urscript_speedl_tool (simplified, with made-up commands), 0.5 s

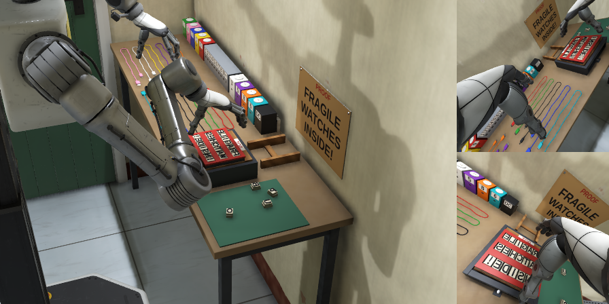R -38 902 1480, -4 100 5, 94 1 34, 104, tips 7 -25 126, 25 129 124, 6 129 124, -11 130 121. L -235 810 1774, 0 100 0, -100 0 8, 104, tips 9 10 133, 25 -112 135, 6 -113 135, -11 -113 131. Base. Camera 1048, 0 56 83, 100 0 0

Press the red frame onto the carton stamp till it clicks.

right: speedl(in_tool([-0.066, -0.019, -0.077, 0.00, 0.00, 0.00]), a=5)
right: rq_move(0)
right: set_thumb([0.000, 0.000, 0.000])
right: set_index([0.000, 0.000, 0.000])
right: set_middle([0.000, 0.000, 0.000])
right: set_ring([0.000, 0.000, 0.000])
left: speedl(in_tool([0.000, 0.000, 0.000, 0.00, 0.00, 0.00]), a=5)
left: rq_move(0)
left: set_thumb([0.000, 0.000, 0.000])
left: set_index([0.000, 0.000, 0.000])
left: set_middle([0.000, 0.000, 0.000])
left: set_ring([0.000, 0.000, 0.000])
set_base([0.000, 0.000, 0.000])
